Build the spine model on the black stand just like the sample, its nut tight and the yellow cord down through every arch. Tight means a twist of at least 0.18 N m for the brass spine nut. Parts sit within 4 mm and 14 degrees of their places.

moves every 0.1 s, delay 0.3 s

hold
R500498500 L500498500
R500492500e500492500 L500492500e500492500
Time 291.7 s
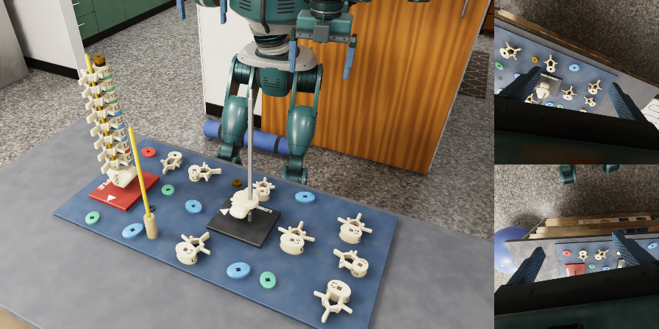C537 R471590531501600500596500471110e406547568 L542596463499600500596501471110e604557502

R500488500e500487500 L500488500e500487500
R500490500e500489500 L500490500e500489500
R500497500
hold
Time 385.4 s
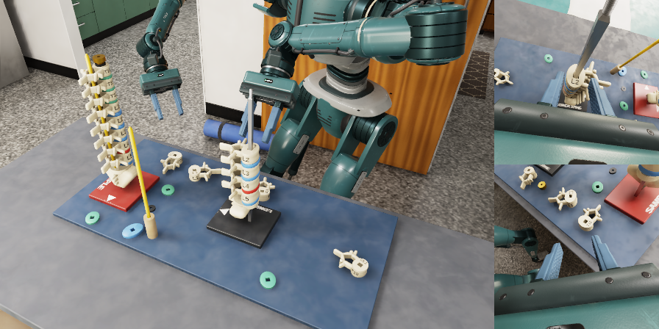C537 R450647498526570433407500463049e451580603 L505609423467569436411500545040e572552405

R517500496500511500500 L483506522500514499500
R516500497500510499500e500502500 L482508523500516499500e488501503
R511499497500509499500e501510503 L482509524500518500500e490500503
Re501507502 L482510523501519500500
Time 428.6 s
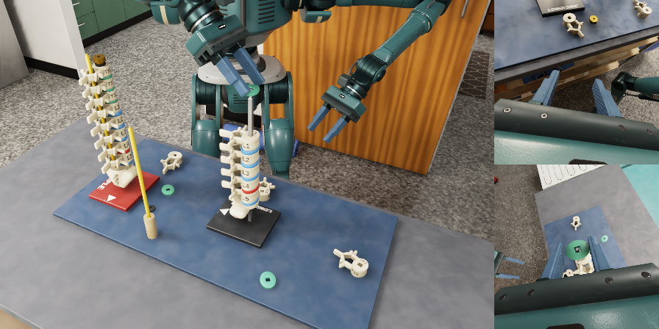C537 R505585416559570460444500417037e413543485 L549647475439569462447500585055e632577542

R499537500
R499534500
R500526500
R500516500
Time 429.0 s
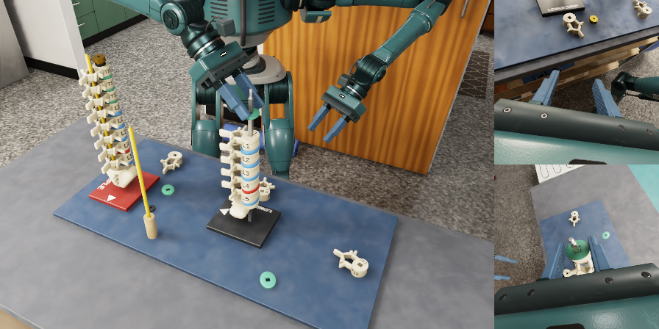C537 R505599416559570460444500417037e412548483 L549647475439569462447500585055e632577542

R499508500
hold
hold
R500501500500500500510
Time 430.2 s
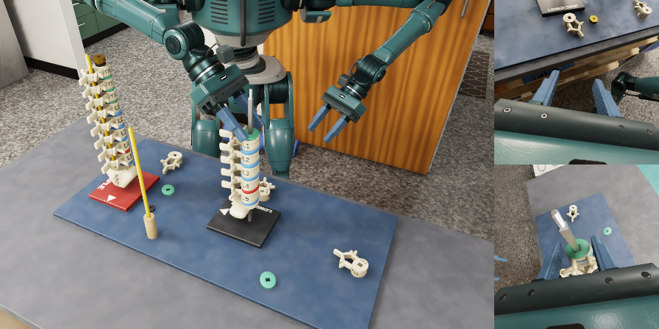C537 R503606417560569460444500417046e411550483 L549647475439569462447500585055e632577542

R472492530500497500500
R471507537500496501500
R473519539500494501500
R476526538501493500500
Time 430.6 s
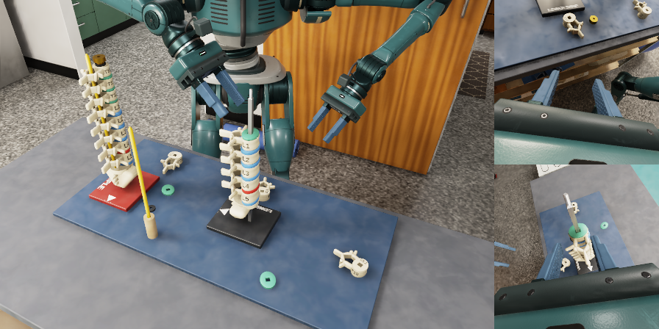C537 R492598428560569460445500416046e398546492 L549647475439569462447500585055e632577542

R478533535501494500500
R479536533501495500500
R480538530
R480538527e479526519
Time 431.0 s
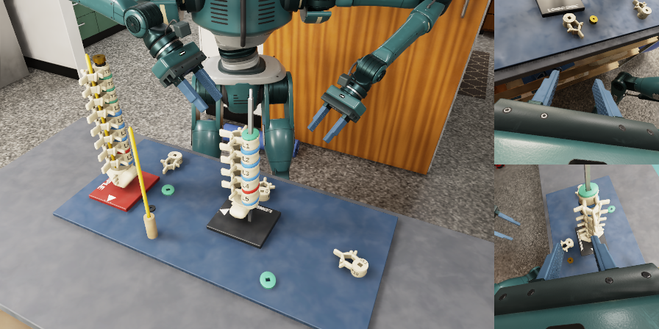C537 R481608444563569465452500412046e384552502 L549647475439569462447500585055e632577542

R482533522500501500500e480529519
R484525515500502500500e486523516
R491513508500502500500
hold
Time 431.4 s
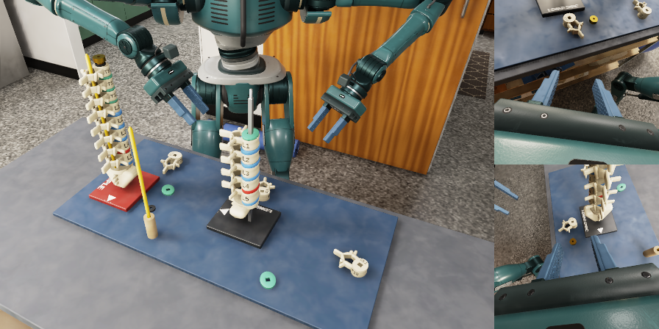C537 R472624456564569467454500411046e375563511 L549647475439569462447500585055e632577542

hold
hold
hold
hold
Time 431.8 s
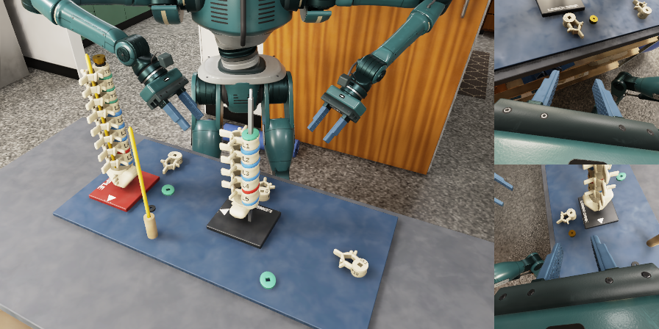C537 R470627458564569466452500412046e373566513 L549647475439569462447500585055e632577542

B500501498
B502506491
B503512480
B505518470
B507523461
B509527454
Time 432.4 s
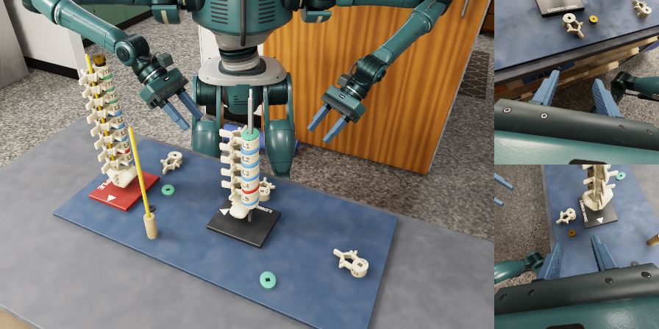C537 R469627458563569465451500413046e373566514 L548647474438569463448500585055e633577540

B510530448
B510533444
R500501500 B510534441
B511534441
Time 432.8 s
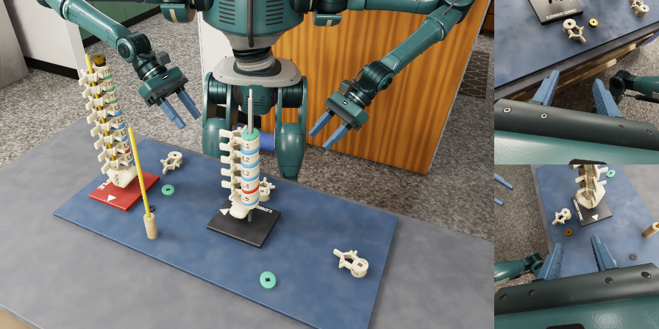C537 R467627459558569457440500420046e380566530 L547647465434569471460500592055e640577516

B511533442
B510532446
B509529451
B508524458
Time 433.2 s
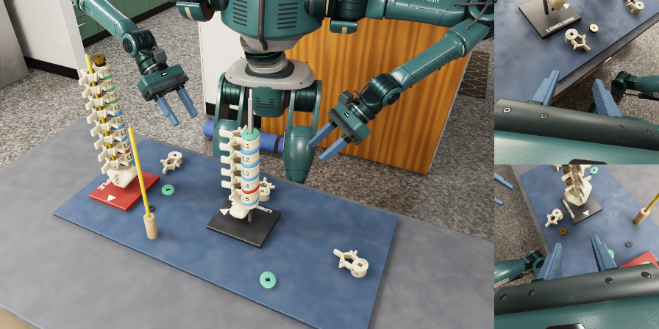C537 R464627461550569448429500430046e388566543 L544647454430569482475500597055e644577493

B506519465
B504514475
B502509485
hold
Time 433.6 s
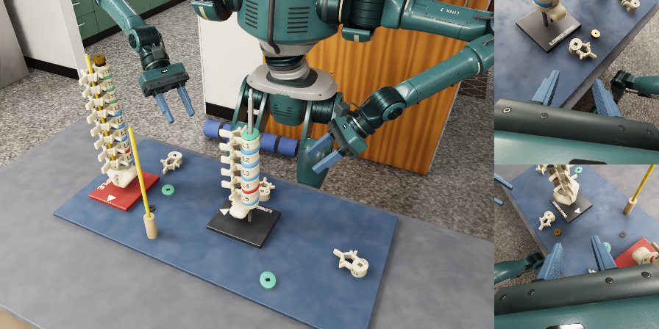C537 R461627463541569441418500443046e400566557 L539647443428569494491500600055e643577464

hold
R497509504500495500495 B500500500
R495518507500489500500
R494523508500486500500
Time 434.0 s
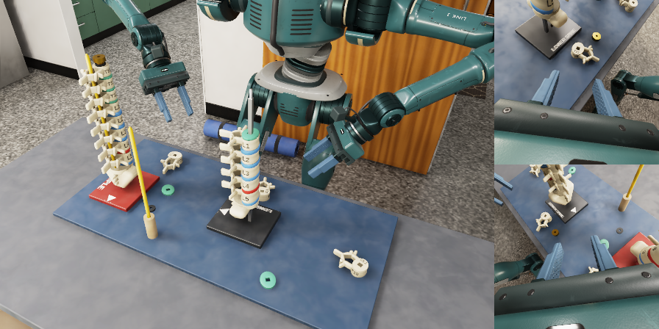C537 R461627464539569439416500446046e403566559 L538647441428569496495500600055e643577460

R493526510500484500500
R493527511500483500500
R493528511500483500500
R492528511500483500500
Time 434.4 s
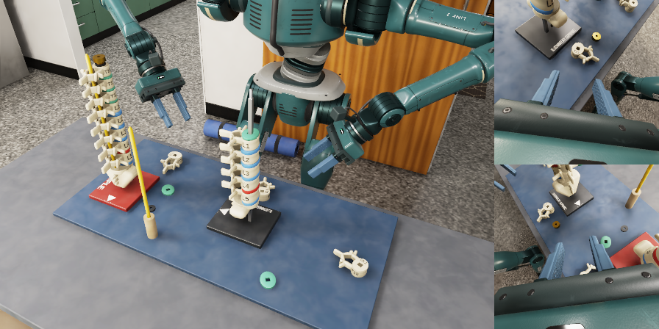C537 R458635467548569446425500433041e402571561 L538647441428569496495500600055e643577460

R492528511500483500500
R491527511499483500500
R492526511499484501500
R493523510500486501500
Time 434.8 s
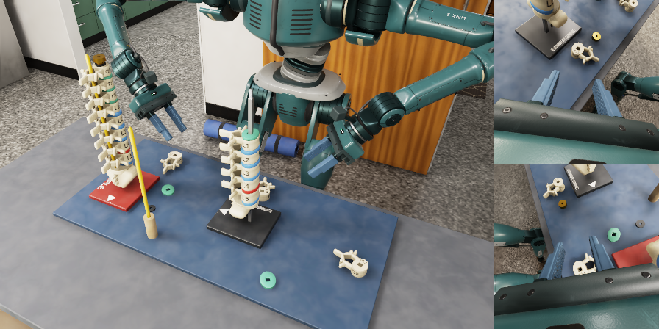C537 R455646471559569458442501419041e402577560 L538647441428569496495500600055e643577460

R495517507500489500500
R497509504500494500500
R499503501
hold
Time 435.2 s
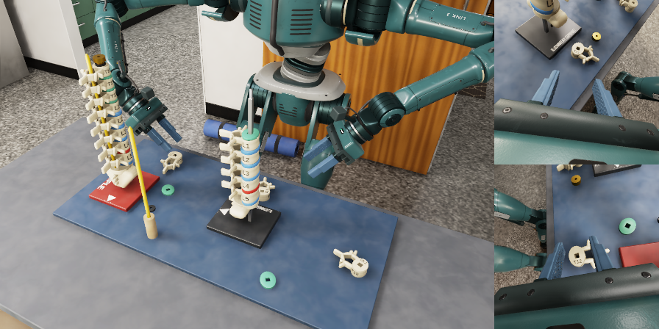C537 R452657476567569473463500407041e403583556 L538647441428569496495500600055e643577460

hold
R502510502500502500500
R504519503500504500500
R503518503
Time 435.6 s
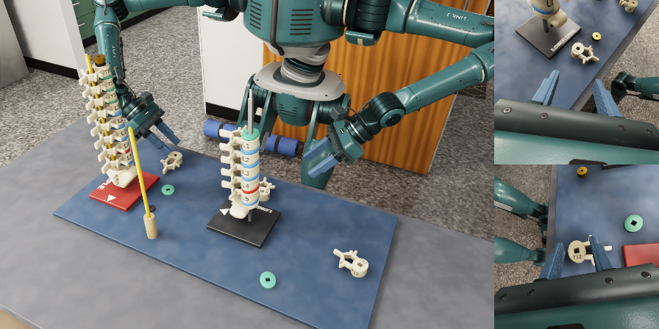C537 R451659477568569476468500405041e403584555 L538647441428569496495500600055e643577460

R501512501
R500507500
hold
hold
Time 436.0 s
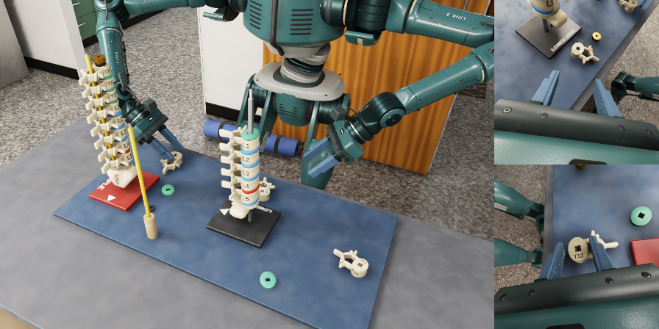C537 R452666478567569474464500407041e403587555 L538647441428569496495500600055e643577460

hold
R500500500500500500481
hold
hold
hold
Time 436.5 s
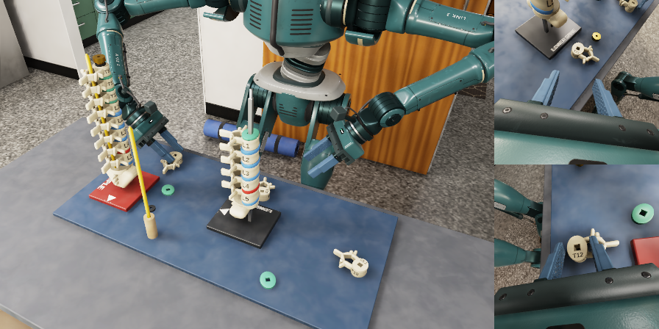C537 R452667478567569474464500407040e403588554 L538647441428569496495500600055e643577460

R500492500e499493499
R501478500
R505469496500505501500
R512470490500512500500
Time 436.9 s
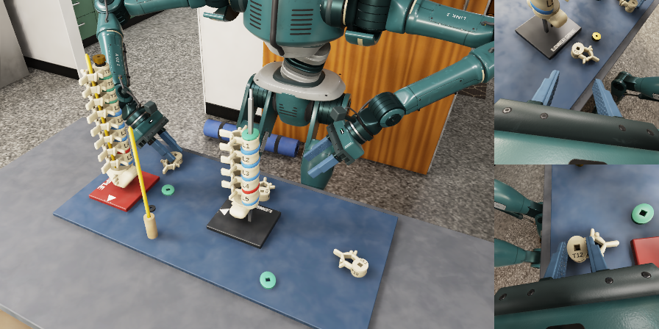C537 R452667478567569474464500407031e403586554 L538647441428569496495500600055e643577460

R517473486500517500500
R518475484500519500500
R518476484500518500500
R518478484500516500500e501476487
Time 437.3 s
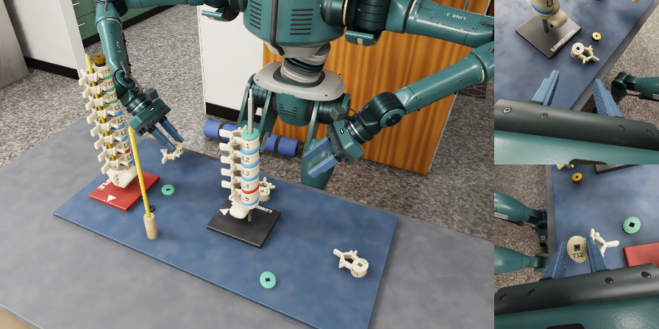C537 R456654475563570466453500412031e402580558 L538647441428569496495500600055e643577460

R517479485500515499500e502470481
R514480487500514499500e503473483
R513481489500513500500e503485487
R514482489500513500500e501501492
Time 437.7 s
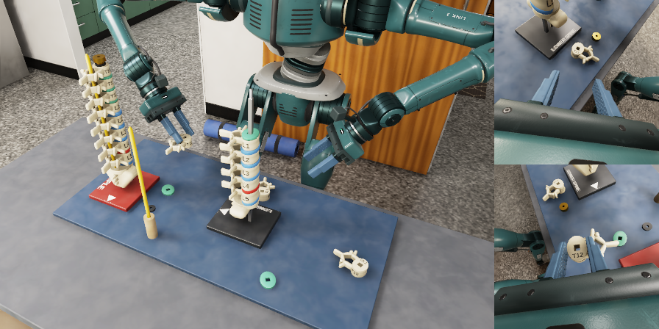C537 R464644468552570451432499426031e403570553 L538647441428569496495500600055e643577460

R515477485500515499500e500514493
R517472482500518499500e503513483
R519468479500520500500
R520466479499520500500
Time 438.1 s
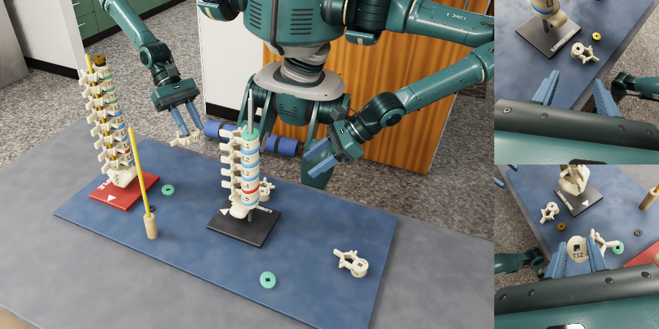C537 R470636463542570442420500441031e403568548 L538647441428569496495500600055e643577460

R521466479499519499500
R521465479499519499500e520484454
R521465479500519500500
R522464479500520500500
